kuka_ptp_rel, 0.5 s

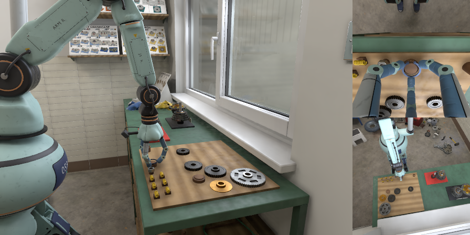R joints -4 35 126 -1 11 -54, 364 27 31, 0 0 -100, 51 86 0, 37, tips 0 -25 146, 23 13 146, -24 13 146. Torso joints 280. Base. Camera 257 -753 403, 25 93 -26, 97 -26 -2

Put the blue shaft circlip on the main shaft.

PTP_REL {A1 -4.34, A2 -12.56, A3 0.13, A4 -0.73, A5 12.51, A6 4.87}
GRIP(22.0)
